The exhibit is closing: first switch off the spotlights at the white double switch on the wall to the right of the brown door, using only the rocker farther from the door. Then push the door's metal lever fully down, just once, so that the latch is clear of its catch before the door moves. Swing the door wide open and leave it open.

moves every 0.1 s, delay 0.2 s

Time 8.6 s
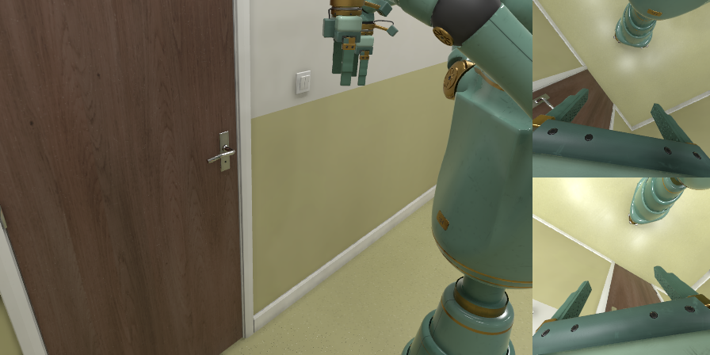C526 R572568554499600500500500400110e642504568 L545550475500600501499501400110e578512412

hold
R500502500 L500502500
R500508500e499509501 L500508500e499507500
R500515500e499517501 L499515499e499514499
R500522500e499524501 L499523499e497520498
R499526499e498526503 L499527500e495522497
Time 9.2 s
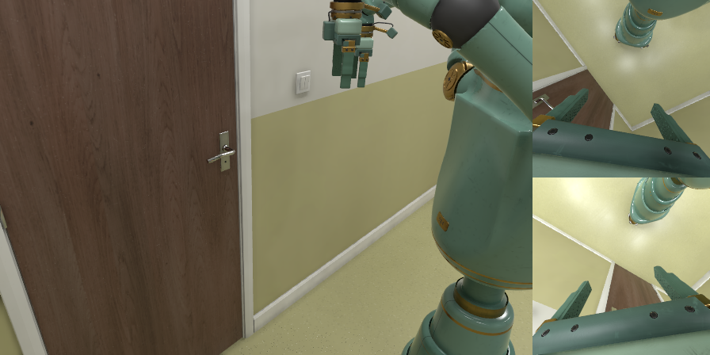C526 R572572554499600500500500400110e642508569 L545553475500600501499501400110e578515412

R500527499e498526504 L500526500e494523497
R500522500e499524502 L500521500e496520498
R501521500e499524502 L501521500e496520498
R501520499e499524502 L501521499e496520498
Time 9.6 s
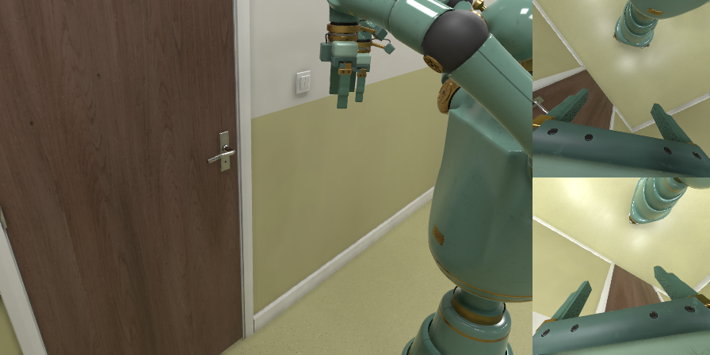C526 R571583554499600500500500400110e642519570 L544564475500600501499501400110e575524411

R500520499e499524502 L500520499e496520498
R500520500e498525503 L500520500e495520498
R500520500e499525504 L501520500e495519498
R501519500e499526504 L502518500e496518498
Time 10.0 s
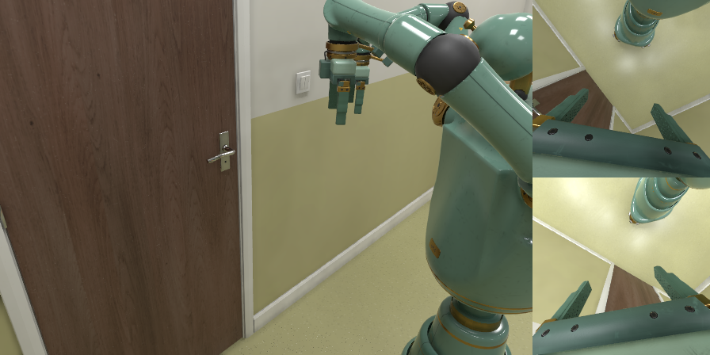C526 R571591554499600500500500400110e642529571 L545573475500600501499501400110e573533410

R501516500e500526503 L502515499e497517499
R502510500e501521501 L502510499e499514500
Re501511501
hold
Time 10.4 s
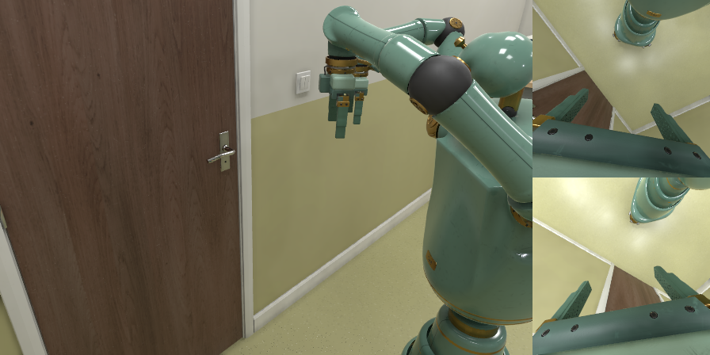C526 R572598554499600500500500400110e642539573 L545580475500600501499501400110e572540409

R501499499
hold
hold
R498501514501503503490 L500500500
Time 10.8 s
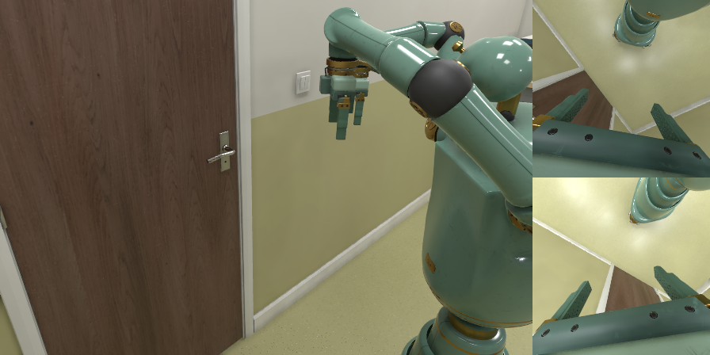C526 R572598554499600500500500400110e642540573 L545580475500600501499501400110e572540409

R497502529503506507473
R495502543505508510500
R493502552506510511482
R492501557506511512500e517524511
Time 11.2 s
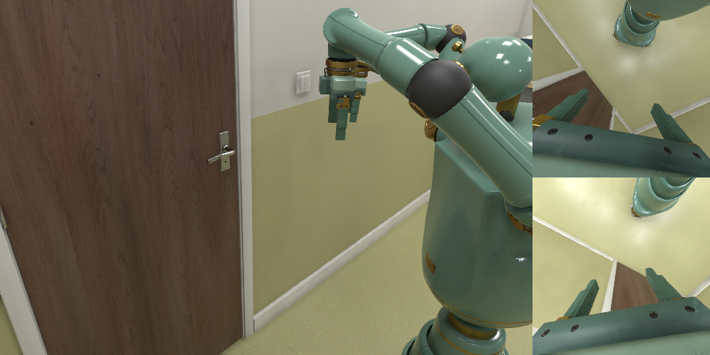C526 R570599564491599504493503400083e646544575 L545580475500600501499501400110e572540409

R492500558506511513481e516525511
R492499560507511513500e513523510
R492498560507512513480e510521509
R491497560507512513500
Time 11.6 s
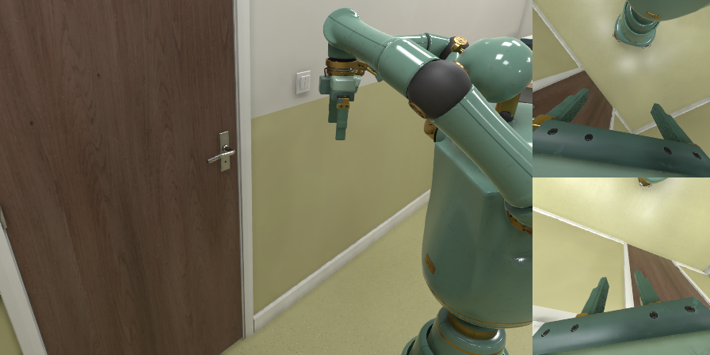C526 R567599589474596514476508403046e653554580 L545579475500600501499501400110e572540409

R490497560507511514482
R490497560507511514500
R490496561507512514494
R490495560507512513500
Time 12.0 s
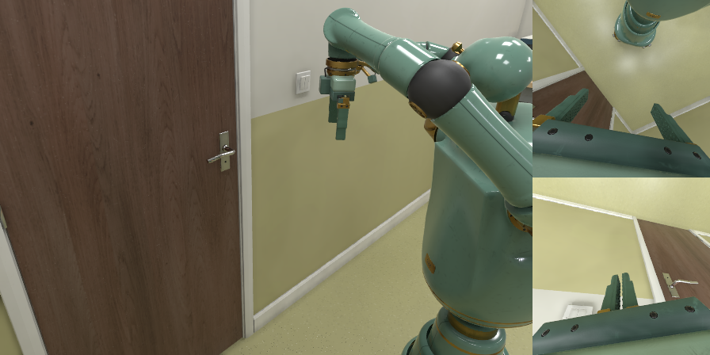C526 R563598614460588527459509409006e654562583 L545580475500600501499501400110e572540409

R488494560507511513500e490519510
R487494559507511514500e486520511
R485495558507512514500e483519510
R485495556507512514500
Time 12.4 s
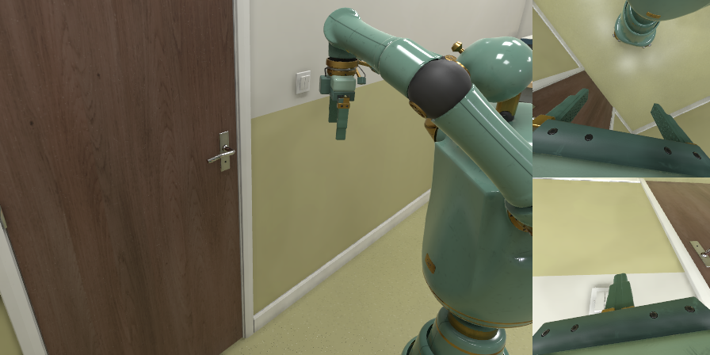C526 R558596639450576541443507418000e650570587 L545580475500600501499501400110e572540409

R484495550506510513500
R487495540505508510500
R490497528504506508500
R495498515503504505500
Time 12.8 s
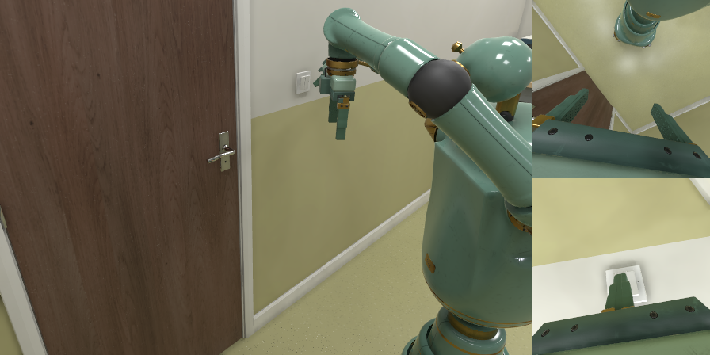C526 R552594659445564553432501427000e641577591 L545580475500600501499501400110e572540409

hold
hold
hold
R500499500
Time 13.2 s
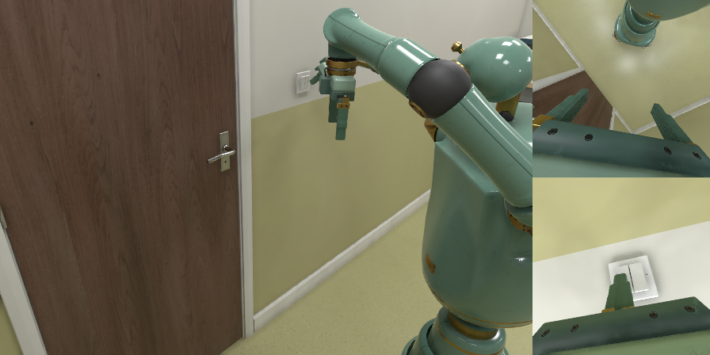C526 R551594663444561556429500429000e639578592 L545580475500600501499501400110e572540409

hold
R499499500
R498498501
R497497502
R496497502
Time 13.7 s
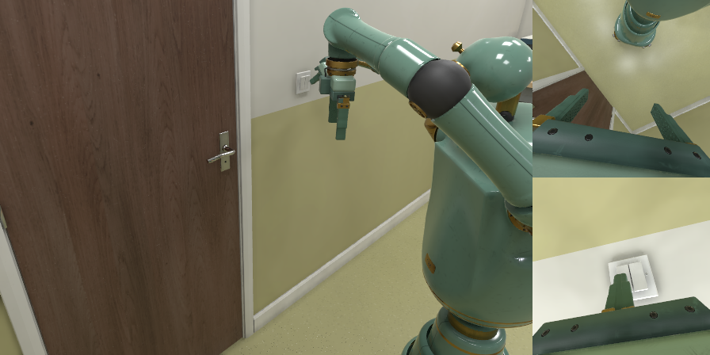C526 R550593663444560556429500429000e638579592 L545580475500600501499501400110e572540409

R497497502
R497497502
R497497503
R497499503
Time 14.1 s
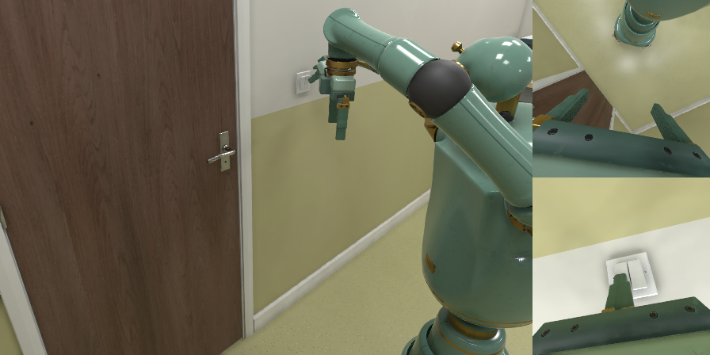C526 R549593664444561556429500429000e635580592 L545580475500600501499501400110e572540409

R497500503
R497499503
hold
R500500500
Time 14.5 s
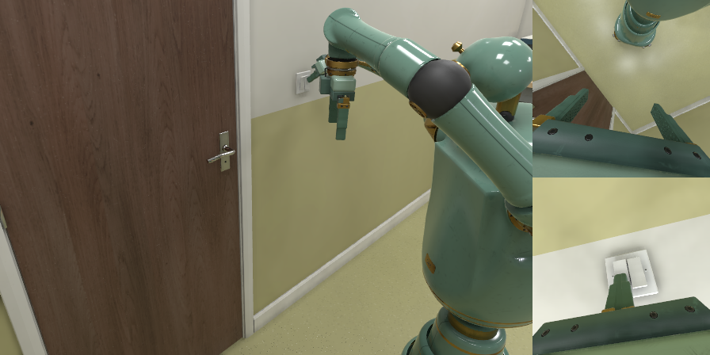C526 R547592666444561556429500429000e632582593 L545580475500600501499501400110e572540409

hold
hold
hold
hold
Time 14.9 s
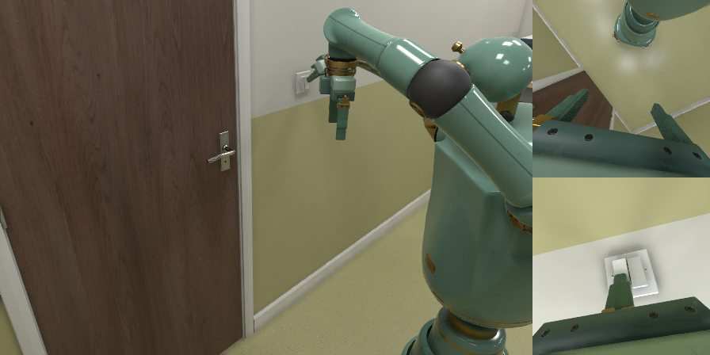C526 R547592666444560556429500429000e632582593 L545580475500600501499501400110e572540409

hold
R501499498 L500500500500500500494
R504499490502497497500 L500500503501500501500
R506500481504494495500 L500500506501499503487
R502502472507491493500 L500500508502499504500
R493505467509488493500 L499500509503499505488
R481507465510486493500 L497500511503499506500
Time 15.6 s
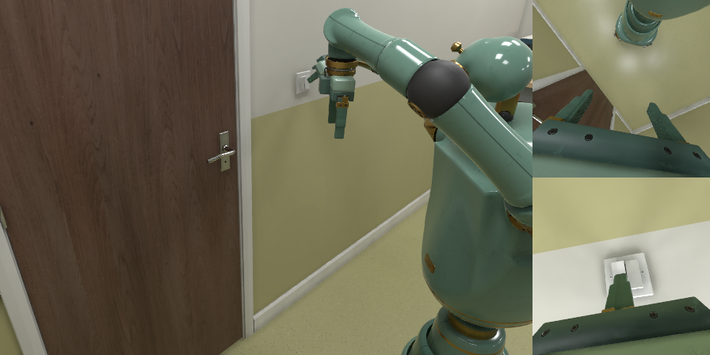C526 R549592661444561556433506426000e639577591 L545580477497600502500502400095e573540410

R474508464510486494500 L497501513503499506486
R470509464510486494500 L497501514503498507500
R468510464511485495514 L498501515503498508486
R466510463511485496511 L498500515504498508500
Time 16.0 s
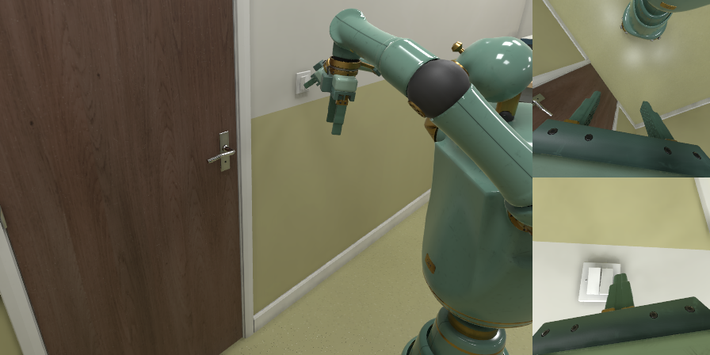C526 R540596646439558554450524417000e640577591 L544580482489599506501506400069e573540412

R466511463511486496505 L498500515504499508486
R465512463512486496500 L497501515504499508500
R464513462512485496508 L497501516504498508486
R466514462512486497500 L498500516504498507500
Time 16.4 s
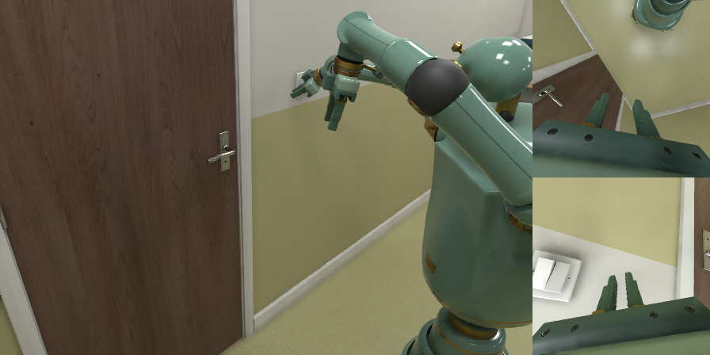C526 R526600631432554550470541414019e632582593 L543581488478597510503511401041e573541414

R466515461512486497508 L498500516504498508486
R466515460512486497500 L498500515504499508500
R466516460512486497508 L497500515504499508487
R466518460513486497500 L497500515504498508500
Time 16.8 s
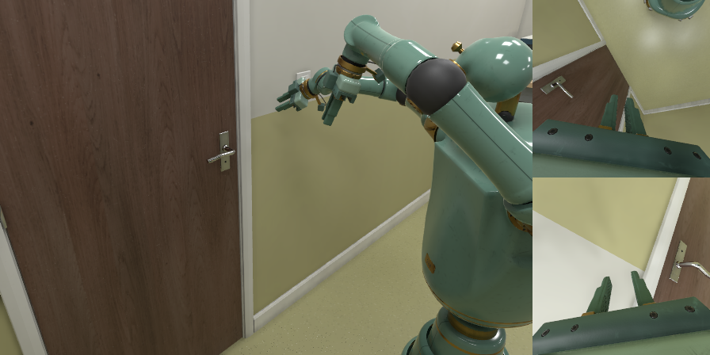C526 R511607615425550544490558419035e622592593 L542581495467593515504517402013e574541417

R467518459513486497509 L498500516503498508500
R468519459513486497500e473522491 L498500516503498508500
R469520459513486498508 L497500515504498508500
R468521459513486498500 L498500514504499507500
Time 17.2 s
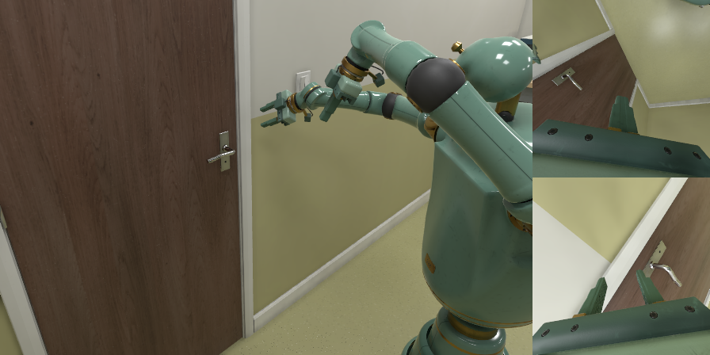C526 R497614598420546538508572431052e609602590 L540581502456588518505522403000e576541421

R469522460513487497500 L498500513504499506500
R469523461513487497500 L499499512503499506500
R470524463513487497500 L499499511503499506500
R470523468513488497500 L499499510503499505500
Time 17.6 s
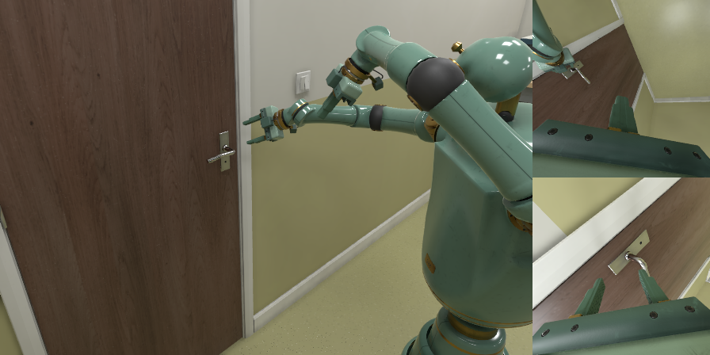C526 R483624582415543530524583449060e597611583 L539581508448582521505528404000e577542425

R472521476512490498500 L499500508502499504500
R476518485510492498500 L499500506501499504500
R482512494507495498500 L500500504501500503500
R490506499 L501499502
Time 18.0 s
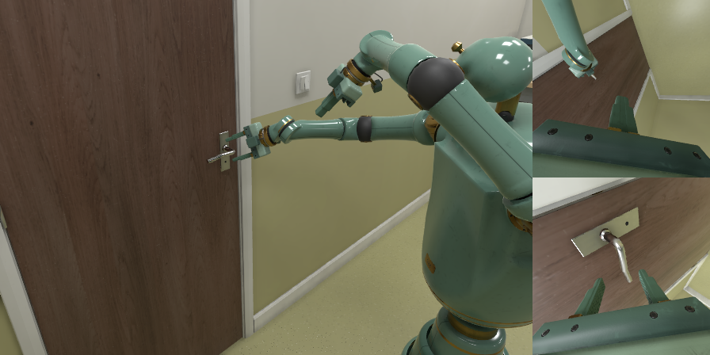C526 R470633569412542524534589470060e587617575 L539581512442578523504531405000e579542427

hold
L501499500
hold
hold
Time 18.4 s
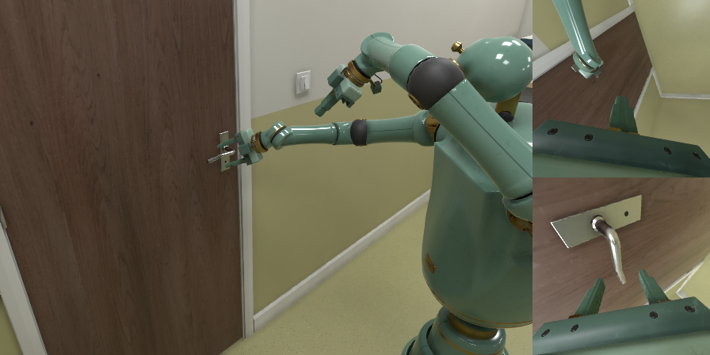C526 R466636569412542523536590475060e584617573 L538581513440577524503532405000e579542428

hold
hold
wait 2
R493503502500499500487
R484507504500499500472
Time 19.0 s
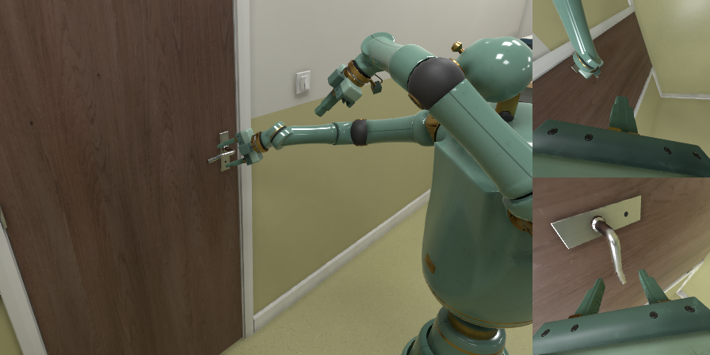C526 R466636569412542523536590474060e585617573 L539581513440577523503532405000e579542428

R479509505
R480508506501500501490
R482506505 L501499499
R486505504
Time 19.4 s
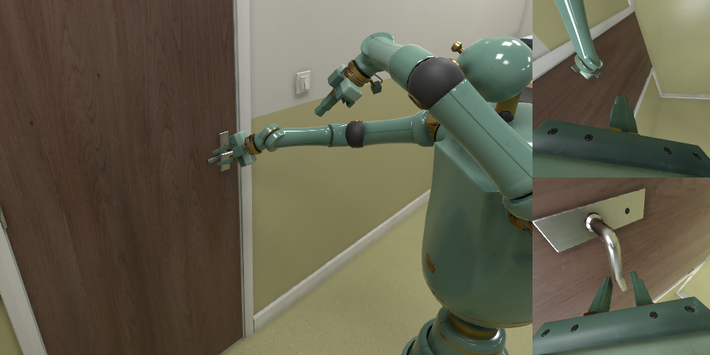C526 R459640571412542522536590475022e579618568 L539581513440577523503532405000e579542428

R492502502500500500500
R497500501
hold
R501499500500500500478
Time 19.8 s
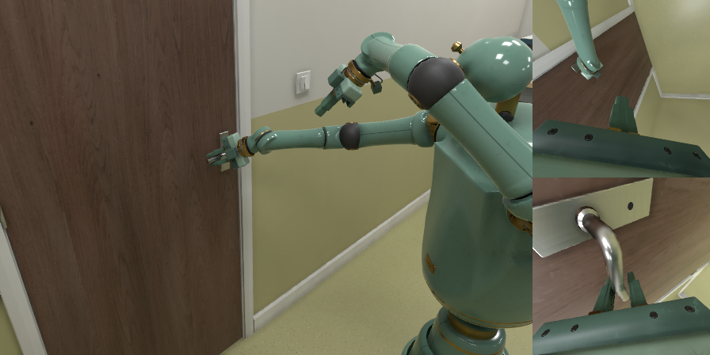C526 R454641572412542523536590475022e575617564 L539581513440577524503532405000e579542427

hold
hold
hold
hold
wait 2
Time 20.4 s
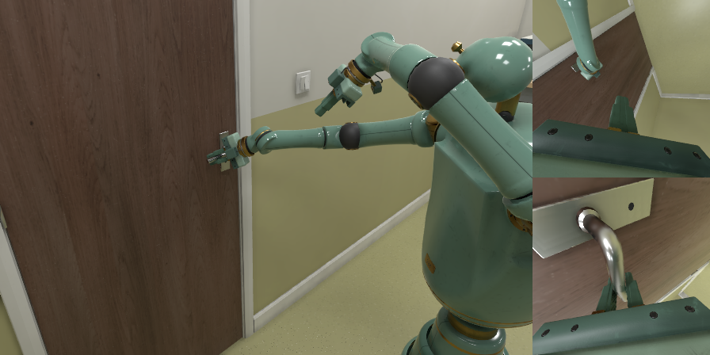C526 R454641572412541523536590475016e575617565 L539581513440577523503532405000e579542427

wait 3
R501503500504500496500
R502508501509500491500
R503512502512500488500
R504514503514500486500
R504514505515500486500
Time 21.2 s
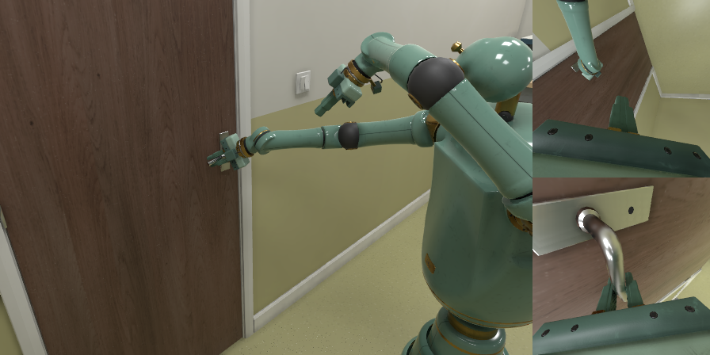C526 R455644573416548527545588483016e573616563 L539581513440577523503532405000e579542427

R505514506515500486500
R506513507515500486500
R507513507515500485500
R507512508515500486500
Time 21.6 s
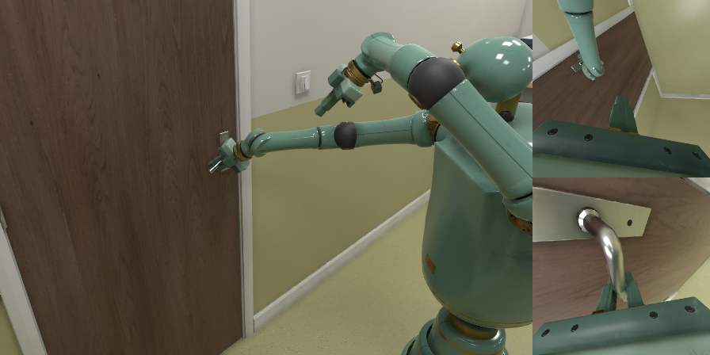C526 R457650575427557537562579500016e569615558 L539581512440577523503532405000e579542427

R507510508514500487500
R507508508512500488500
R505506507509500491500
R503503505
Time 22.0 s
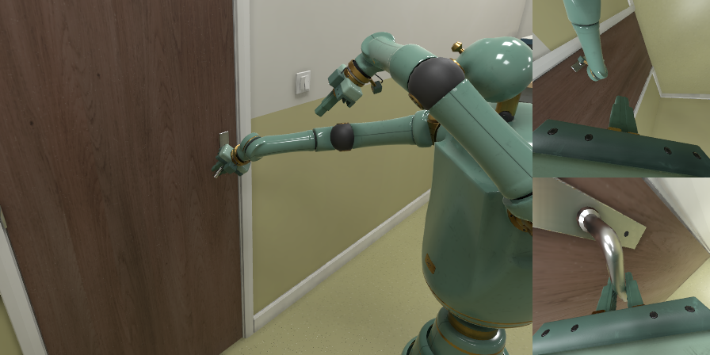C526 R459655577438562548575565514016e566614553 L539581512440577524503532405000e579542427

R503502504503501496500
hold
hold
R507502498502502497500
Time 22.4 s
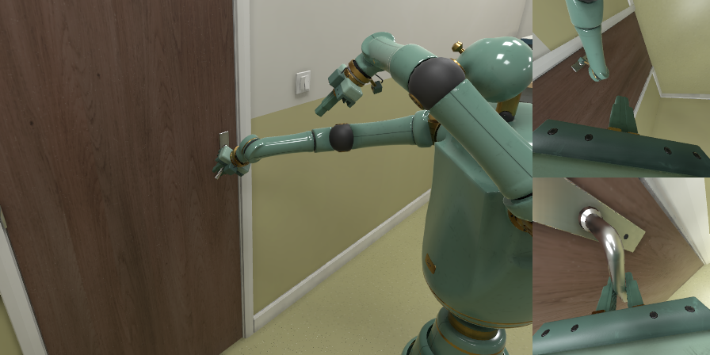C526 R460655577439561550576563516016e565614553 L539581512440577524503532405000e579542427

R513502492502503497500
R519502484502505497500
R523502479501505497500e506505506
R525501472499506498500e506505505
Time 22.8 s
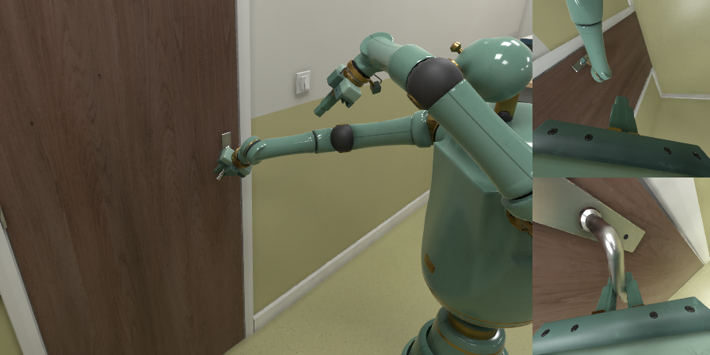C526 R463655573441561553576563513016e567616555 L538581513440577523503532405000e579542427

R525499467497506501500
R520495465493506506500
R515492467491505510500
R511490470490504512500
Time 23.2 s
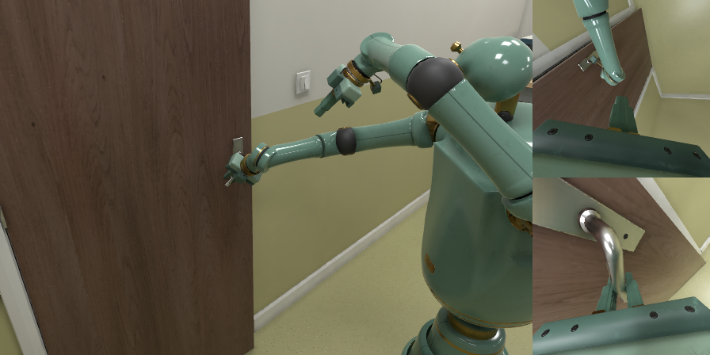C526 R473654559444560556574567502016e570620557 L538581512440577524503532405000e579542427

R509488472489504513500
R508487472489504515500
R509486472490504515500
R510486470491504515500
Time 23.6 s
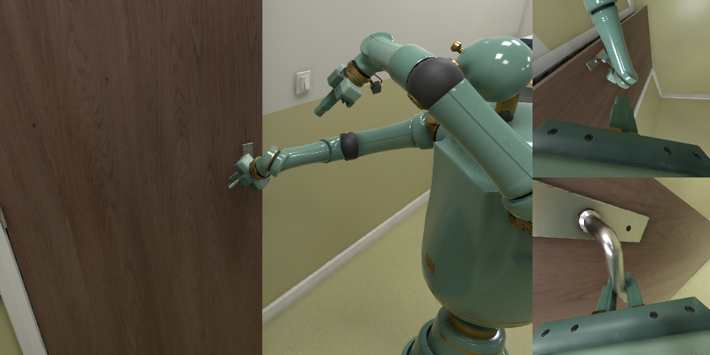C526 R477650547436556553559580486016e573624557 L538581513440577524503532405000e579542428

R511486468491504515500e502510494
R514486463492505514500
R516487458493505512500
R517489456495506510500
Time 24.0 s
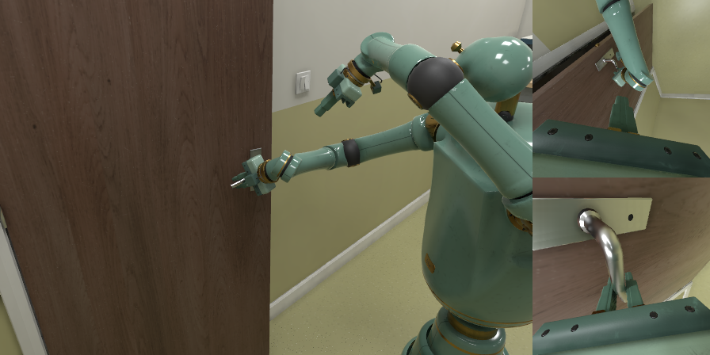C526 R481645534430548552538588471016e573629553 L538581513440577523503532405000e579542427

R516492458497505507500
R513494464498504505500 L502499500
R509494472499503504500e496508476
R506495480499502503500e496504483
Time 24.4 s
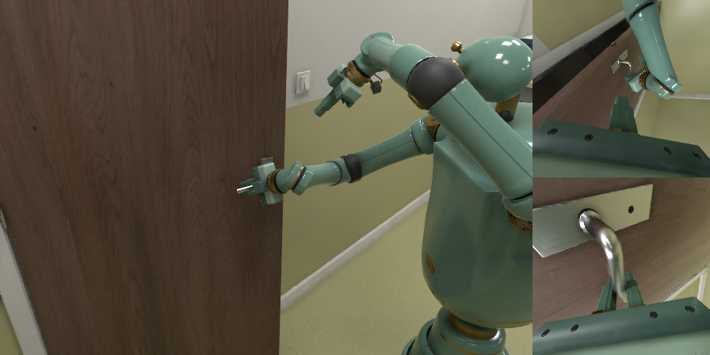C526 R487642517430543557524589463016e571638538 L538581512440577523503532405000e579542428

R505495486499501502500e498502489
R503495492499500502500e499501495
hold
hold
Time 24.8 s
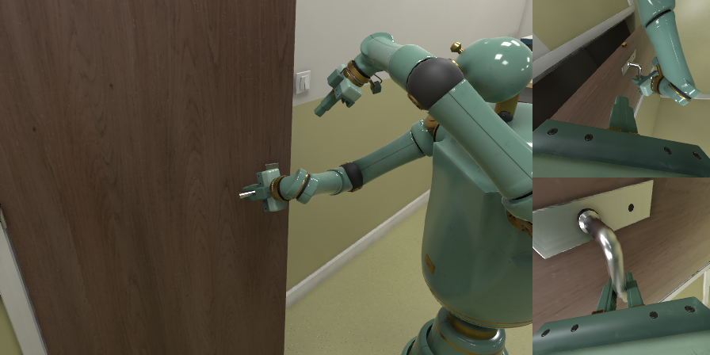C526 R489642511432542560522590461016e570639532 L538581513440577524503532405000e579542428

hold
R501499499500500500500
hold
hold
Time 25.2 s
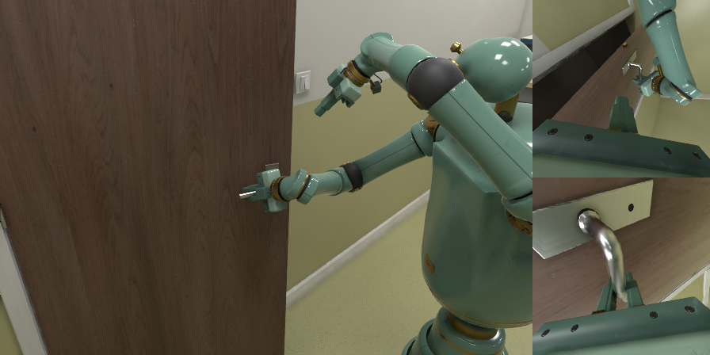C526 R489642511431542559522590461016e570639532 L538581513440577523503532405000e579542428

hold
hold
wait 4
R501499500500500500518
hold
